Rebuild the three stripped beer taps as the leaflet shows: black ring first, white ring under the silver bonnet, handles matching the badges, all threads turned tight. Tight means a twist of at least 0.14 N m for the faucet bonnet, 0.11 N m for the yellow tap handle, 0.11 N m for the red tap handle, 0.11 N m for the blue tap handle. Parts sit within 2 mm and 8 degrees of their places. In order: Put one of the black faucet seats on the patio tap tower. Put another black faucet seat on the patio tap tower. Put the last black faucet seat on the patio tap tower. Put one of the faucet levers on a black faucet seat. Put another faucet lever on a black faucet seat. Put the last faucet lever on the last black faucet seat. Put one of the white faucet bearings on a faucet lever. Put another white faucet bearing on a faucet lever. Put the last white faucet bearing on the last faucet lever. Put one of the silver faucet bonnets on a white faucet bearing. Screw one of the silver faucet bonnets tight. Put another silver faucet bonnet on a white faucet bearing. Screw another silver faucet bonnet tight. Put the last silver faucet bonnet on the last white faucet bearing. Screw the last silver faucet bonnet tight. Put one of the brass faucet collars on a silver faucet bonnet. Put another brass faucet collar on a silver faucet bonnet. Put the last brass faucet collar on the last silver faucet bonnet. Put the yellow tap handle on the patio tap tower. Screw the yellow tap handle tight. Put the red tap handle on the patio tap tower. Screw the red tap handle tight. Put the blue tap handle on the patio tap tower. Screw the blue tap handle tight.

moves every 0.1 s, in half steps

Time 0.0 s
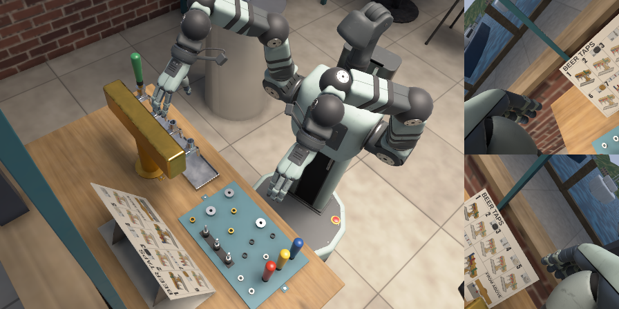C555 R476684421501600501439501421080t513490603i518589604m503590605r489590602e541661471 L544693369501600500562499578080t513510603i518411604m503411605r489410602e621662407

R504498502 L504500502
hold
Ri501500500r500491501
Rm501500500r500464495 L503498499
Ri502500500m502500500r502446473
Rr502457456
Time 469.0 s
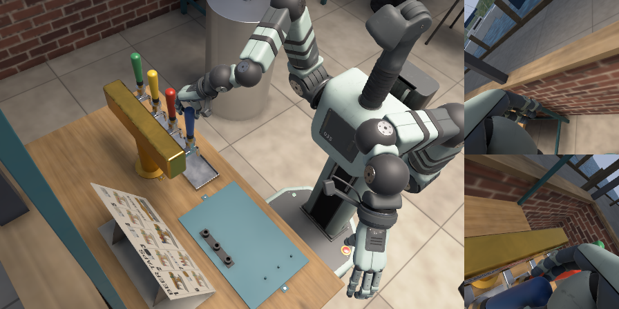C555 R483716439502600499406502535037t512514605i521564606m505563605r492535549e548643478 L569676311500600500509500600080t513510603i518411604m503411605r489410602e624642376

R502498501500408500500r500499505e459534631
R500500500498406499500r500499504e424572643
R499500502498398499500r500500503e422600638
R500500500500390500500e432610612
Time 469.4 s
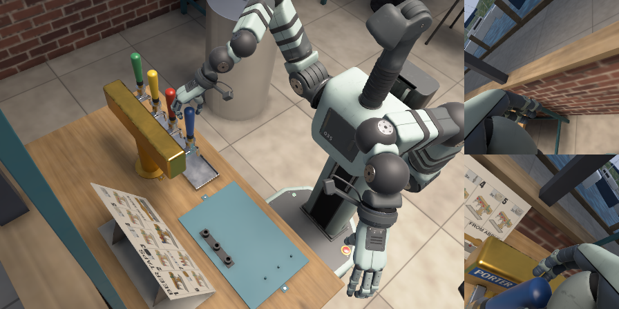C555 R483715439502600499407501463038t513514604i520565605m505564605r492534554e537657508 L569675312500600500509500600080t513510603i518411604m503411605r489410602e623642375

R503498499500384500500e436614576
R505498498500384500500e440602537
R504500500500384500500e454562502
R503500499501384503500
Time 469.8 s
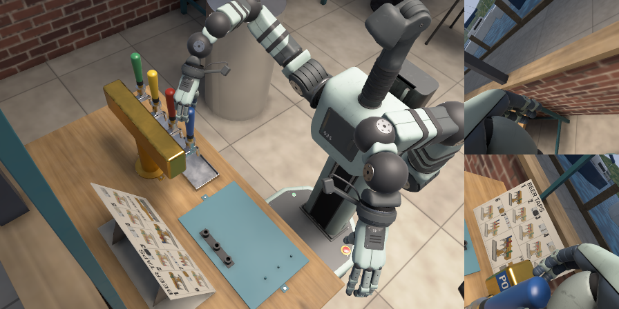C555 R483715439502600499468500405038t513514604i520565605m505564605r492534555e525677518 L569675312500600500509500600080t513510603i518411604m503411605r489410602e624642375

R505498498499384502500
R507498499500384500500t500502500i500498500m500498500
R504500500500388500500t500505500i500495500m500494500
R504498500499406502500t500509500i500491500m500491500
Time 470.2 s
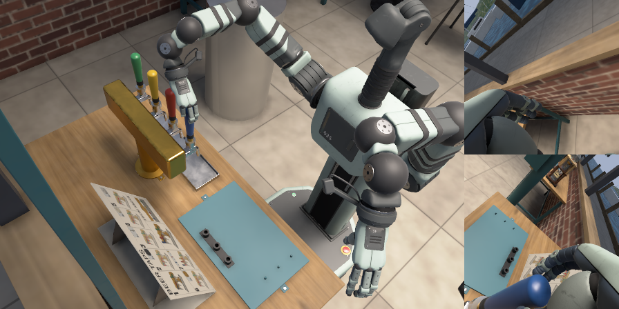C555 R483716440501600499551499414034t513515604i520563605m505562605r492534555e522666499 L569675312500600500509500600080t513510603i518411604m503411605r489410602e624642375

R505496498497446501500t500511500i500490500m500490500
R506496501i500495500m500495500
R505498504500498500500t500501500i500500499m500500499
Rt501506498i499498499m500498498r500500499
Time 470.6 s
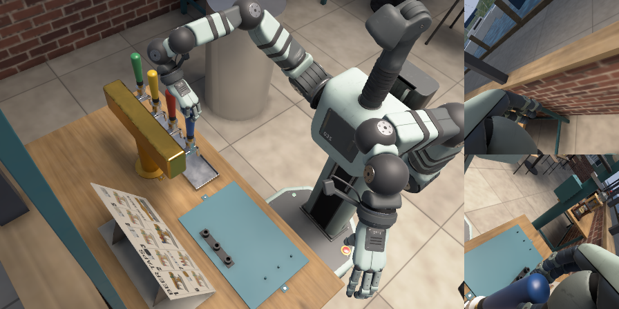C555 R483715439501600498570498429026t512519605i520558606m505557606r492534555e523662490 L569676311500600500509500600080t513510603i518411604m503411605r489410602e624642376

Rt501510498i499496499m500496498r500500497
Rt501511497i499495499m500495498
R504498497500514500500t501511498i500493499m500494499
R504498500500540500500r500500498
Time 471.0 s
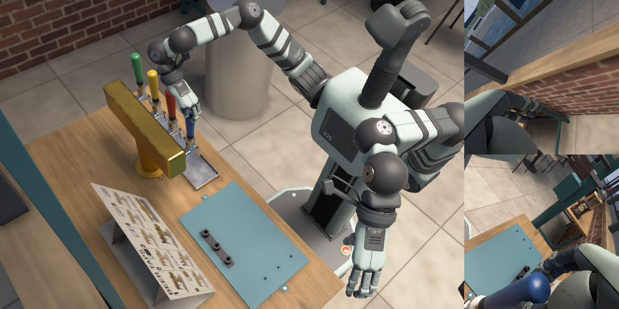C555 R483715439501600499567498426025t513520604i520559605m505557605r492534553e523663491 L569676311500600500509500600080t513510603i518411604m503411605r489410602e624642375

R503498504500570500500m500494498r500500498
R502500505500596500500r500500498
R500498504500612500500
R500498500500616500500t502512497r500500498
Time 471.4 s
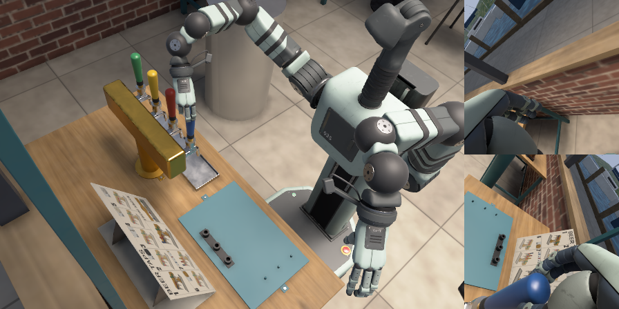C555 R483716440501600499507499400025t512520604i521558605m505556605r492534550e522675513 L569675312500600500509500600080t513510603i518411604m503411605r489410602e624642375

R502498496499616502500
R502498496500618500500
R503498499500618500500r500501498e507466477
R503498499500616500500
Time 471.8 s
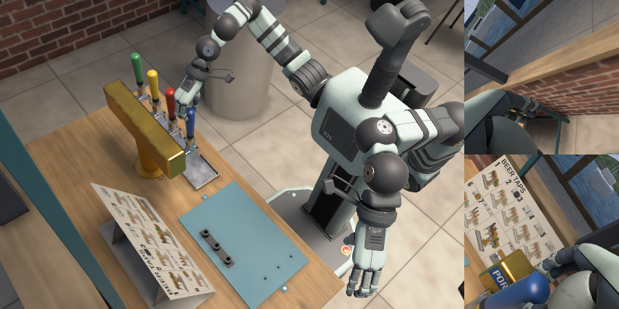C555 R483716439502600499435501424025t512520604i521558605m505556605r492534549e525674516 L569675312500600500509500600080t513510603i518411604m503411605r489410602e624642375

R503498499500614500500e532400416
R503500499500616500500e562374381
R504500502500618500500t503512497r500501499e580382350
R504498502500618500500e581414328
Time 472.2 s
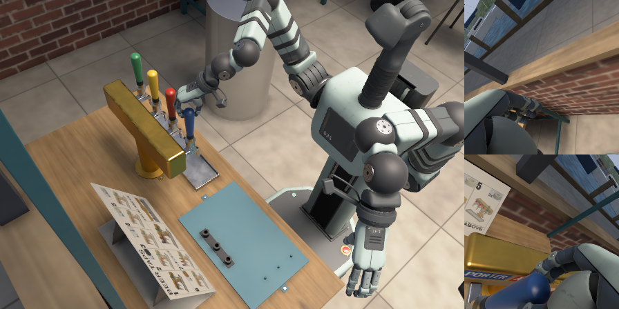C555 R484716439503600499401503511025t512520604i521558605m505556605r492535547e537651492 L569675312500600500509500600080t513510603i518411604m503411605r489410602e624642375

R502498501501606503500t501506499i499497499m500497499e569454336
R501498498501584503500t499500500i500499500m500500501r500499501e550486364
R502498501499554502500t499500500i500501500m500501500e529500412
R501498503499526502500t500499500
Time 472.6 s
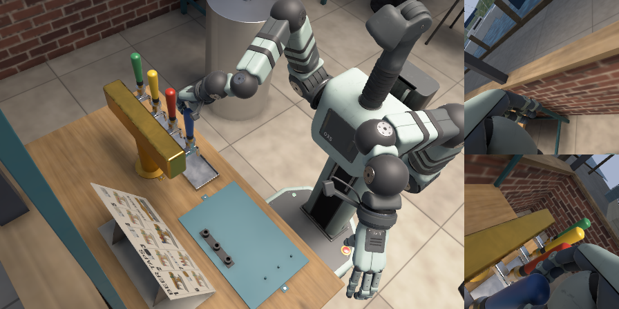C555 R483716439502600499427502568027t511518605i521558605m505557606r492535547e548645464 L569676311500600500509500600080t513510603i518411604m503411605r489410602e624642375

R503498504500500500500i500501500m500501499
R503500504500478500500t501499500i500501500m500502500
R501500503500450500500t501495500i500506500m500505500
R499498502500420500500m500506500r500499504e497490598
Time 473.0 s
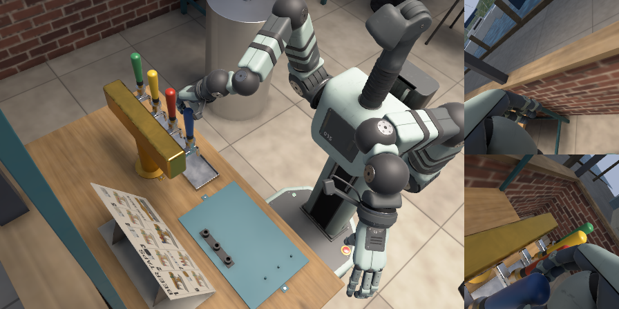C555 R483716439502600499417502556031t512517605i521561606m505559605r492535548e549644469 L569675311500600500509500600080t513510603i518411604m503411605r489410602e624642375

R502498501498404499500t500497500i499504500m500505500r500499505
R502498501498406499500r500499505e465526632
R502498501500408500500r500500504e433562639
R500500500500400500500e419594639
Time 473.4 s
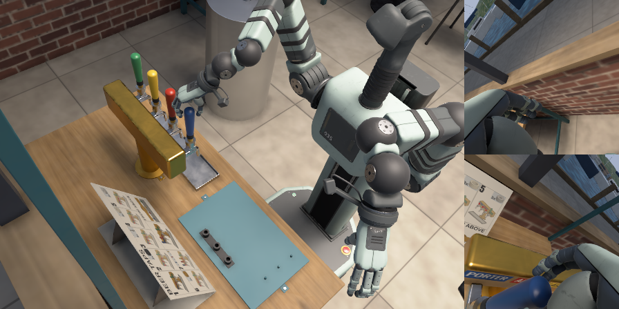C555 R484715439502600499401502488038t512513604i520565606m505564605r492533553e542649498 L569675312500600500509500600080t513510603i518411604m503411605r489410602e623642375

R500500500500392500500r500500502e430608622
R503500499500386500500r500500501e435614588
R504500500500384500500e438608550
R503500499500384500500e450576511
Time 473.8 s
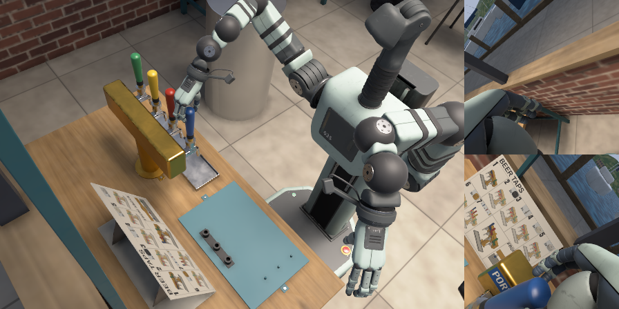C555 R483715439502600499443500418038t512513604i520565606m505564605r492533555e528673518 L569675312500600500509500600080t513510603i518411604m503411605r489410602e624642375

R503500499500384500500
R505498498499384502500
R507498499499384502500t500502500i500498500m500499500
R506500501500386500500t500505500i500495500m500495500
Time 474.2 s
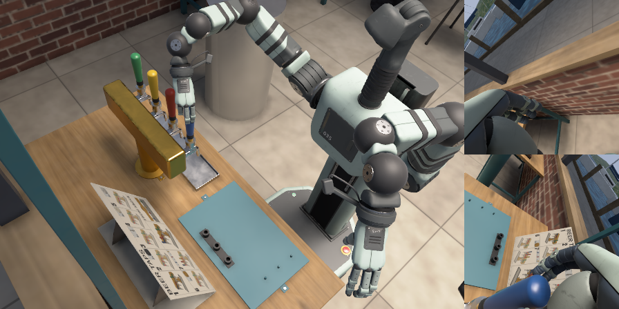C555 R483716440501600499526498403038t512514605i520565606m505564605r492533555e523671508 L569675312500600500509500600080t513510603i518411604m503411605r489410602e623642375

R504498500500396500500t500508500i500491500m500492500
R504496497499434502500t500511500i500490500m500490500
Rt500510500i500494500m500495500
R506498505500496500500t501502499i500498499m500500499
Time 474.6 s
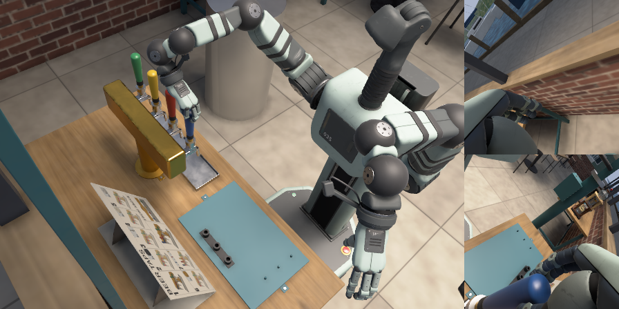C555 R483716439500600499570499428026t512519605i520558606m506557606r492533555e523662490 L569676311500600500509500600080t513510603i518411604m503411605r489410602e624642375

Rt501506498i499496499m500499499r500500499
Rt502510497i499493498m500496498r500500498
Rt501512497m500495498r500500497
R504496497500508500500t501513497i499492498m500494498
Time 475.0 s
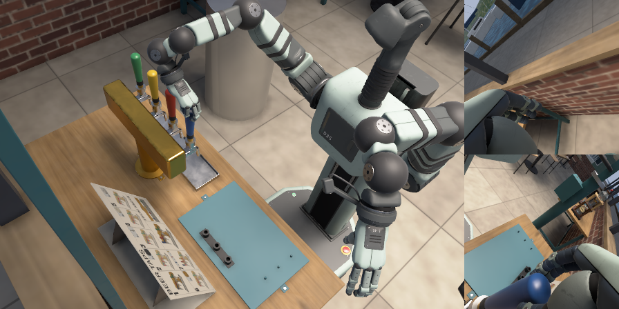C555 R483716440501600499570499428025t512520604i520558606m506557605r492534553e523662490 L569675312500600500509500600080t513510603i518411604m503411605r489410602e624642376

R504498497500532500500r500500498
R504498502500560500500i499492498r500500498
R502498505500588500500m499495499r500500498
R501498503499608502500
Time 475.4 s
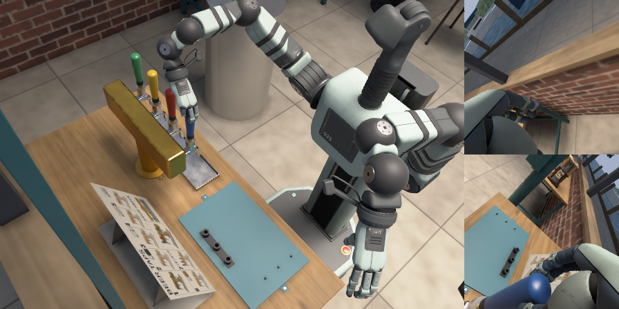C555 R483716439501600499534499406025t511520604i520558606m506557605r492534551e522670506 L569675312500600500509500600080t513510603i518411604m503411605r489410602e624642376

R502498501499616502500t503512497r500500498
R501498498500618500500
R502496496500616500500e507504517
R501498498500616500500r500501499
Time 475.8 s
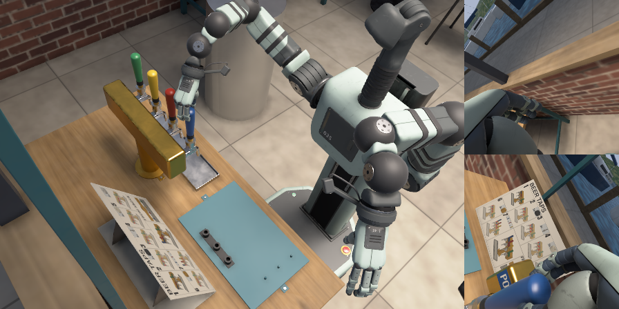C555 R483716439502600499450500413025t512520604i520558606m505556605r492534549e524677518 L569675312500600500509500600080t513510603i518411604m503411605r489410602e624642375

R501498498499616502500
R503498499499616502500e528408425
R504498500500616500500e555380391
R504498502500618500500r500501499e575380359
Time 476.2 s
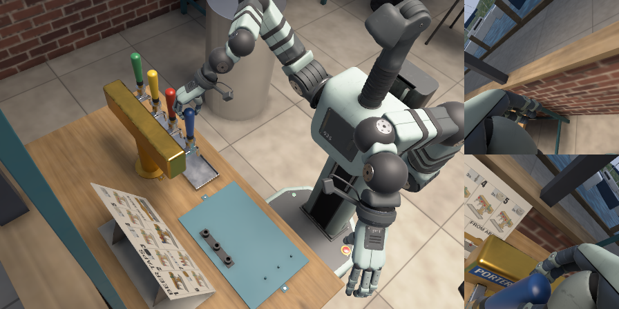C555 R483716439502600500402502482025t512520604i520558606m505556605r492535548e531659503 L569675312500600500509500600080t513510603i518411604m503411605r489410602e623642375

R502498501500618500500e580404334
R502498501499610502500t502508499i499495499m500497499e573440331
R503498499499590502500t500502500i500499500m500499500r500499501e556476358
R503498499499564502500t500499500i500501500m500501500r500499501e535498395
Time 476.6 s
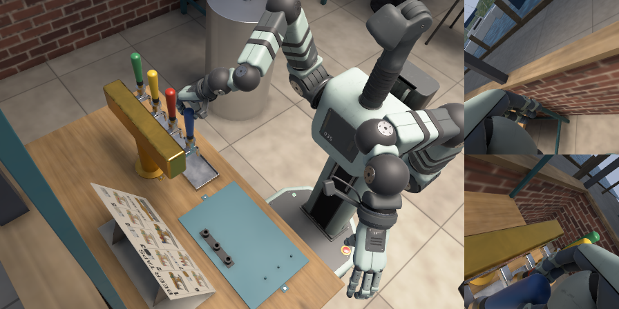C555 R484716439502600499419502559026t512519605i520558606m505556605r492535548e546645470 L569676311500600500509500600080t513510603i518411604m503411605r489410602e624642375

R501498503499534502500
R503498504500508500500t501500500i500501500m500501500
R503498504500484500500t501499500i500501500m500501500
R501498503500460500500t501496500i500504500m500504500
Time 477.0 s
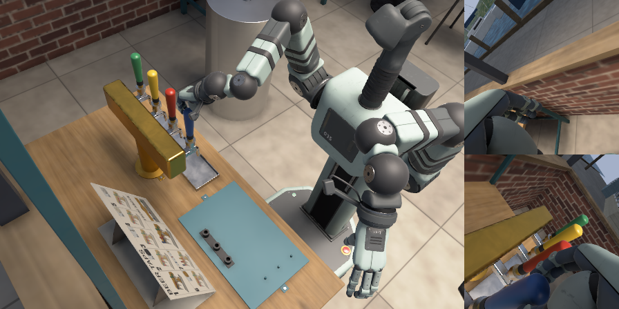C555 R483716439502600499425502566029t512517605i521559606m505558605r492534548e548645465 L569675311500600500509500600080t513510603i518411604m503411605r489410602e624642375

R501500503500430500500t500495500i500506500m500507500r500500503e496490585
R502500501500408500500t500497500r500499505
R502498501498404499500e478514627
R502498501498408499500i499500500r500500504e442550638
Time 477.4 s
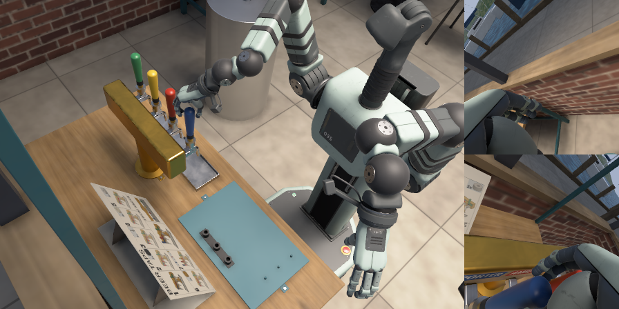C555 R484716439502600499401502511038t512514605i521565606m505565605r492534552e547644488 L569675311500600500509500600080t513510603i518411604m503411605r489410602e624642375

R500500500500404500500e420586641
R498500499500394500500r500500502e426606629
R500500500500386500500e434614599
R504498500500384500500e436612562
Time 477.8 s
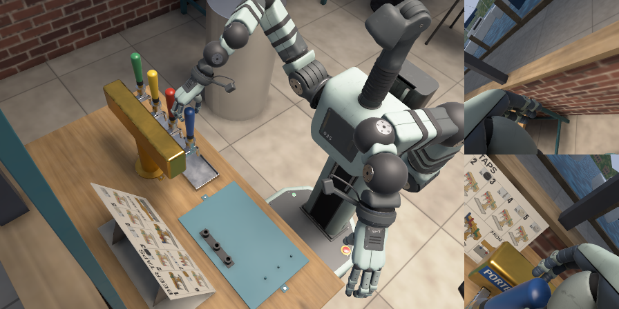C555 R483716439502600499422501437039t512513605i520565606m505565605r492534555e532665515 L569675312500600500509500600080t513510603i518411604m503411605r489410602e623642375

R504498500502384501500e444590524
R504500500500384500500
R505500498500384500500
R505498498499384502500t501501500i500498500
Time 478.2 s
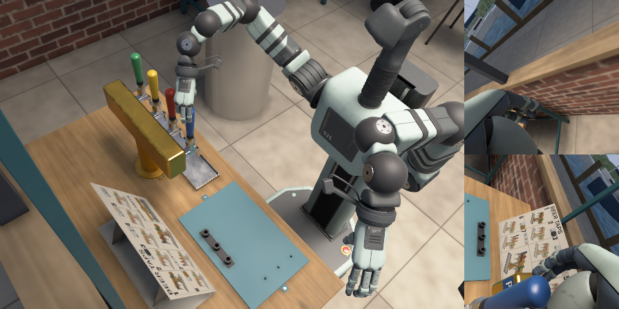C555 R483716439502600499498499400039t512513605i520565606m505565605r492534555e523675515 L569675312500600500509500600080t513510603i518411604m503411605r489410602e624642375

R505500498499386502500t501504500i500495500m500496500
R504500500500390500500t500508500i500491500m500492500
R504496500500420500500t500510500m500490500
R505494498497464501500t500510500i500493500m500495500
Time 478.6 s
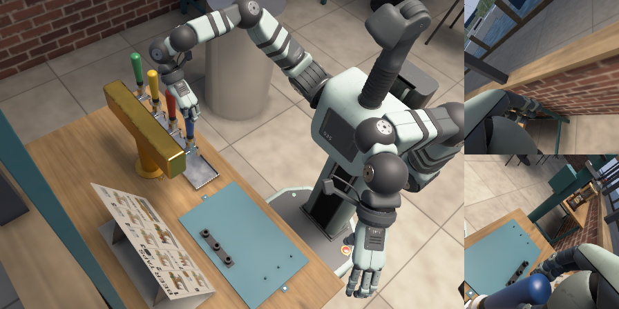C555 R483716439501600499567499426027t512519605i520559606m505558606r492534555e523663491 L569676311500600500509500600080t513510603i518411604m503411605r489410602e624642375

Rt500499500i500498499m500494500
R505498507500500500500t501505499i500494499m500498499
R503498504t501510497i499492498m500496498r500500498
Rt502516496i499492498m500497498
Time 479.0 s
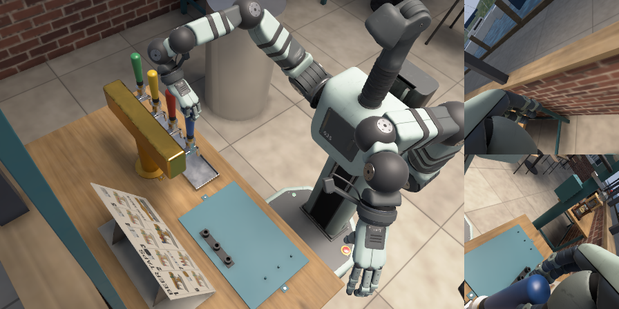C555 R483716440501600498570498428026t512518605i520557606m505556605r492534555e523662490 L569675312500600500509500600080t513510603i518411604m503411605r489410602e624642375

Rm500496498r500500497
R505498498500516500500t501514497
R504498500500544500500t501513497r500500498
R503498504500574500500r500500498
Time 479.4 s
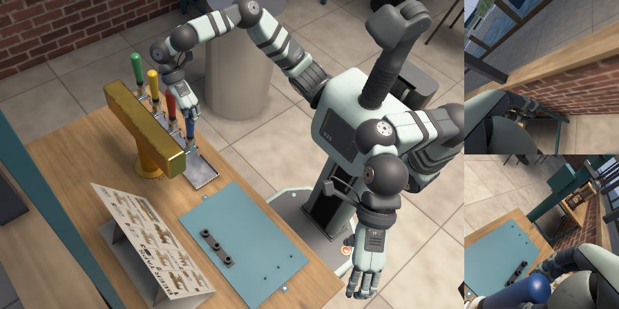C555 R483716439501600499558498419025t512519605i520557606m505556605r492534552e522665496 L569676311500600500509500600080t513510603i518411604m503411605r489410602e624642375

R502498505500598500500
R501498503499612502500t503513497r500500498
R500498500499616502500
R501496498500616500500r500500498
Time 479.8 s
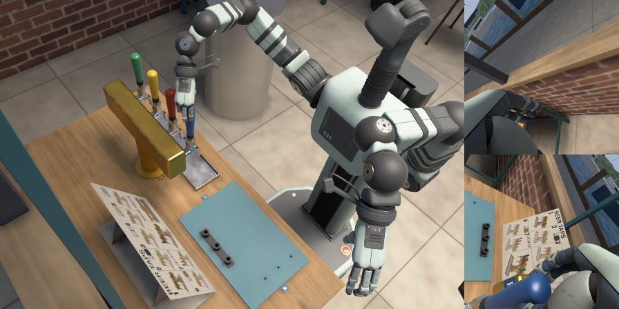C555 R483716440501600499483499401025t512519605i520557606m505556605r492534550e524677517 L569675312500600500509500600080t513510603i518411604m503411605r489410602e624642375

R502498496500616500500e507492503
R502498496500616500500
R503498499500616500500r500501499
R503498499500616500500e537394411
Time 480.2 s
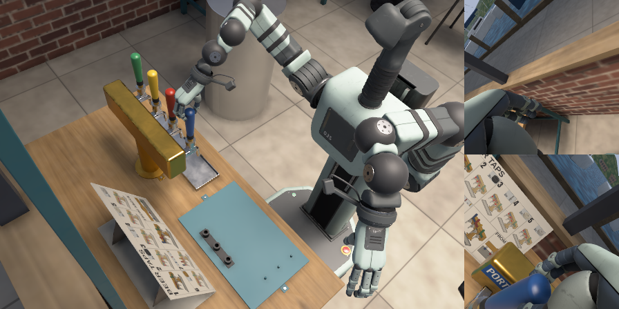C555 R483716439502600499414501450025t512519605i520557606m505556605r492534548e526670513 L569675312500600500509500600080t513510603i518411604m503411605r489410602e624642375

R503498499500618500500e567372377
R504498502500618500500e581386348
R504498502499616502500t503512497r500501499e581420328
R502498501501602503500t501506499i499496499m500498499r500501500e567456339
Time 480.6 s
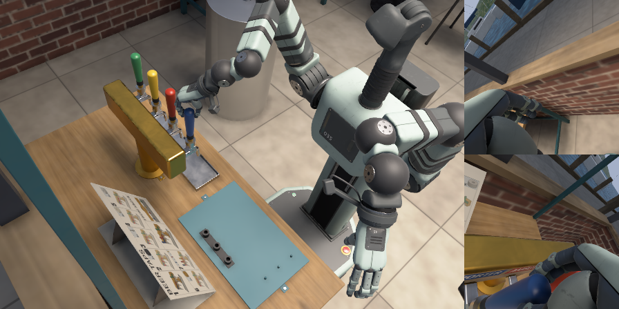C555 R484716439502600499406503535025t512519605i520557606m505556605r492535548e541647482 L569675311500600500509500600080t513510603i518411604m503411605r489410602e623642375

R502498501499582502500t499500500i500501500m500501500r500499500e547486367
R502498501499552502500t500499500r500499501
R501498503500524500500i500501500m500501500
R503498504500498500500t501499500i500501500e505500494
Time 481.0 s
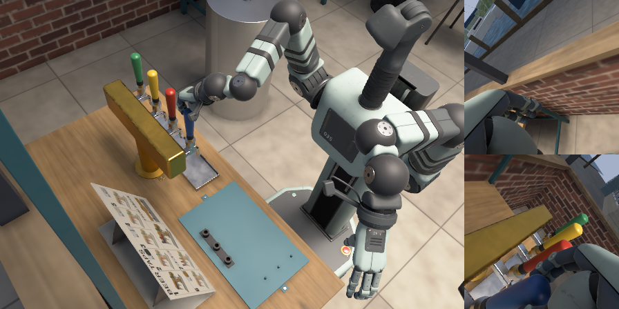C555 R483716439502600499429502570028t511517605i520559606m505558605r492534548e547645463 L569676311500600500509500600080t513510603i518411604m503411605r489410602e624642375

R503498504500476500500t501499500i500502500m500502500
R502498501500448500500t501495500i500505500m500505500e499490562
R500498500500416500500i500506499m500506500r500500504
R501500503500404500500t501498500r500499505
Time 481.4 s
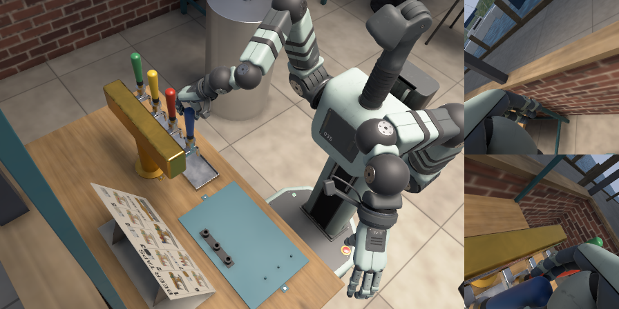C555 R483716439502600499408502539036t512514605i520563606m505562605r492534549e549643476 L569676311500600500509500600080t513510603i518411604m503411605r489410602e624642375

R501500503498408499500r500499505e465526627
R503498499498412499500i499500500r500500504e429562637
R500500500500406500500e421590635
R500500500500396500500e432604616
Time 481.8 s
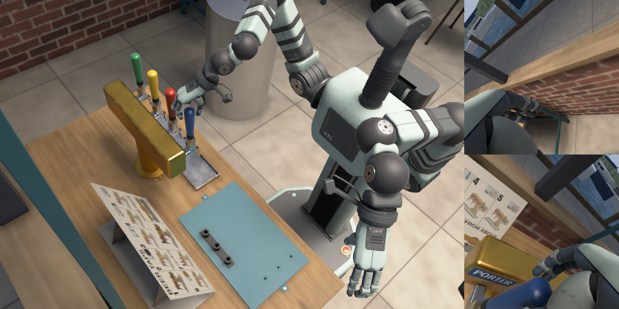C555 R484716439502600499405501469038t513514605i520565605m505564605r492534555e538655505 L569675312500600500509500600080t513510603i518411604m503411605r489410602e623642375

R501498498500390500500e437612589
R504498500500386500500e437610552
R504500502502384501500e448580515
R504500500500384500500
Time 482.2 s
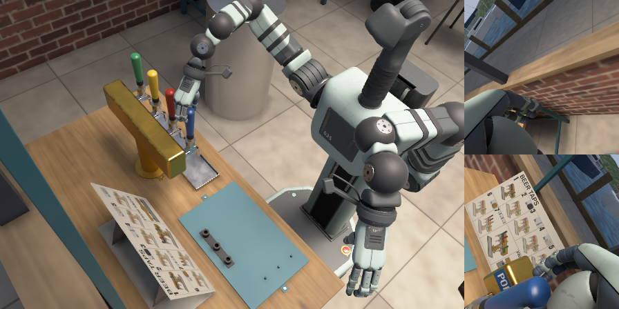C555 R483716439502600499460500408038t513514605i520565605m505564605r492534555e525676518 L569675312500600500509500600080t513510603i518411604m503411605r489410602e623642375

R504500497500384500500
R505498498499382502500t500502500i500499500m500499500
R507498499499386502500t500505500i500496500m500496500
R505498498500394500500t500508500i500492500m500492500
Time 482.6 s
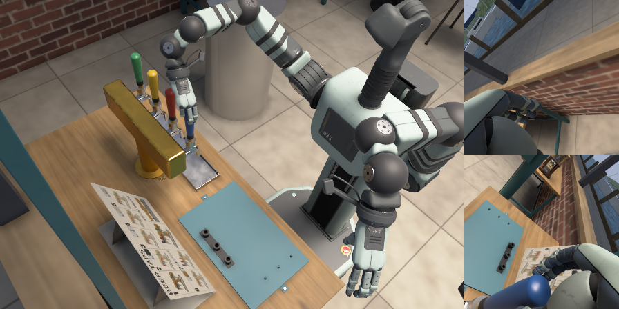C555 R483716439501600499544499410035t513516605i519563605m505563605r492534555e522668502 L569675312500600500509500600080t513510603i518411604m503411605r489410602e624642375

R504496500500430500500t500510500i500490500m500490500
R504496500497472501500t500502500i500499500m500499500
Rt500506498i500499499m500500499r500500499
R504498506500500500500t501511497i500498499m500498498r500500497
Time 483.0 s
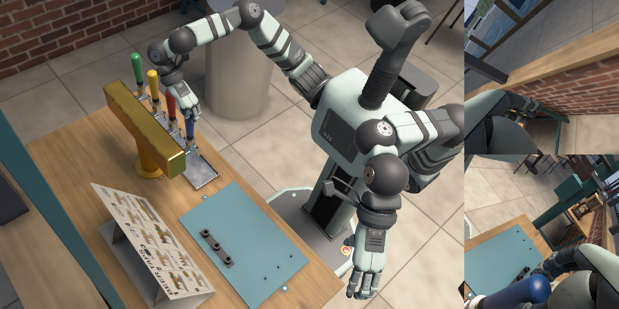C555 R483716439501600498570498429027t513519605i520560606m505559605r492534555e523662490 L569675311500600500509500600080t513510603i518411604m503411605r489410602e624642375

R504498502t501511497i499495499m500496498
Rt501511497i499493498m500494498
R504498497500504500500t501513497i499491498m500492498r500500498
R504498500500526500500t502521494i499488497m500489497r500500498
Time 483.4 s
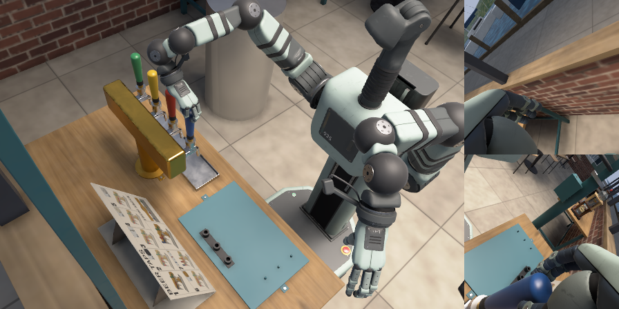C555 R483716439501600498569498428025t513521604i520559605m505558605r492534552e523663490 L569676311500600500509500600080t513510603i518411604m503411605r489410602e624642375

R504498500500554500500t502524492i499487497m499488496r500500498
R503498504500584500500t503525491i498487496r500500498
R502498505500606500500i498487496m499488495r500500498
R501498503499616502500r500501498
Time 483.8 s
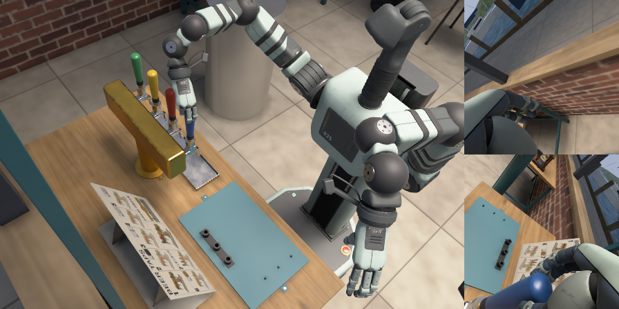C555 R483716440501600499518499402024t512522604i520558605m504558605r492534549e522674511 L569675312500600500509500600080t513510603i518411604m503411605r489410602e624642375

R501498498499616502500
R502496496500616500500e509508522
R502496496500616500500r500501499
R501498498500616500500
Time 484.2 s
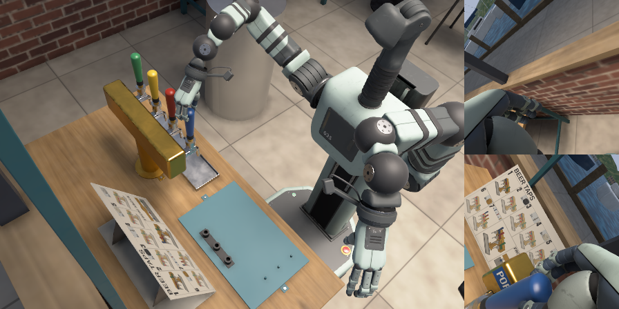C555 R483716439502600499436500423023t512522604i520558605m504557605r492535548e525676518 L569675312500600500509500600080t513510603i518411604m503411605r489410602e624642375

R503498499500616500500e521416430
R503498499500616500500e546384396
R503498499500618500500e571376363
R504498502499618502500e581398337
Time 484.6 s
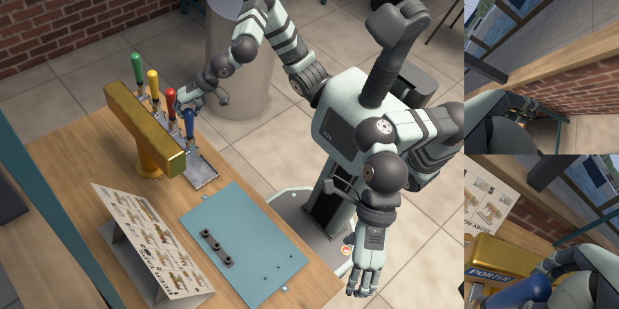C555 R483717439503600499400503500023t512522604i520558605m504557605r492536547e534654497 L569675312500600500509500600080t513510603i518411604m503411605r489410602e624642375

R504498502499614502500t503519494i498490497m501491497e577434328
R502498501499594502500t501507498i499497499m500497499e559472351
R500498500499570502500t500499500i500501500m499500500e540496386
R502498501499540502500m499501500
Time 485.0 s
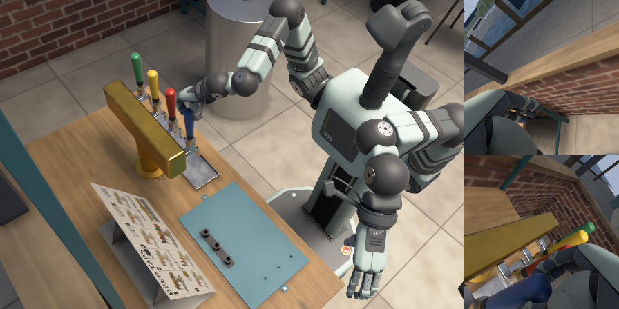C555 R483717439502600499425502566026t512520604i520559605m504558605r492536547e547645466 L569676311500600500509500600080t513510603i518411604m503411605r489410602e623642375

R503498504500516500500i500501500m500501500
R503498504t501500500i500501500m500501500
R501498503500496500500t501498500i500503500m500503500
R502500501500482500500t501493500i500506500m500506500r500499502
